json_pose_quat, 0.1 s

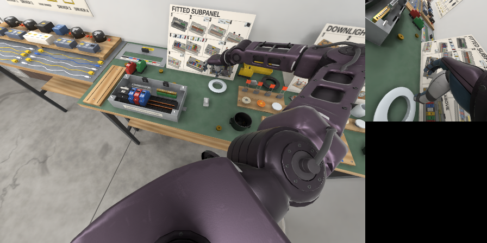R 490 -423 938, 15 -16 -98, 94 32 9, 59, tips 12 4 104, 20 75 105, 5 75 105, -8 34 55, -18 33 50. Base. Camera 108 -29 1379, 41 -24 -88, -50 -87 0
{"arm": {"position": [0.490, -0.423, 0.938], "rotation": [0.107, 0.581, 0.807, -0.023], "gripper": 0.059, "thumb": [0.012, 0.004, 0.104], "index": [0.020, 0.075, 0.105], "middle": [0.005, 0.075, 0.105], "ring": [-0.008, 0.034, 0.055], "little": [-0.018, 0.033, 0.050]}, "base": [0.000, 0.000, 0.000]}

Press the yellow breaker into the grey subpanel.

{"arm": {"position": [0.489, -0.428, 0.936], "rotation": [0.106, 0.581, 0.807, -0.021], "thumb": [0.012, 0.003, 0.104], "middle": [0.006, 0.075, 0.105], "little": [-0.018, 0.033, 0.049]}, "base": [-0.012, -0.038, 0.000]}
